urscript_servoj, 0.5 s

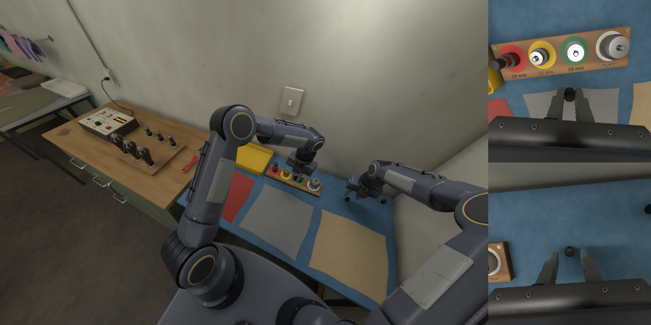R joints 1 48 1 80 -29 45 16, 596 -220 889, 17 1 -99, 1 -100 0, 35. L joints -13 52 14 77 -32 64 28, 534 31 939, 0 -1 -100, -21 -98 1, 16. Torso joints 529. Base. Camera 43 36 1540, 58 31 -76, 47 -88 0
servoj([0.0237, 0.8306, 0.0124, 1.4033, -0.5002, 0.7843, 0.2833]) # right
rq_move(174) # right
servoj([-0.2353, 0.9001, 0.2396, 1.3507, -0.5646, 1.1204, 0.4920]) # left
rq_move(217) # left
set_torso([0.529])
set_base([0.000, 0.000, 0.0000])

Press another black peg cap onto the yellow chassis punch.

servoj([0.0235, 0.8300, 0.0123, 1.4041, -0.5003, 0.7842, 0.2835]) # right
servoj([-0.1495, 0.9751, 0.2166, 1.1437, -0.5569, 1.1950, 0.3572]) # left
rq_move(255) # left
set_base([0.000, 0.000, 0.0006])
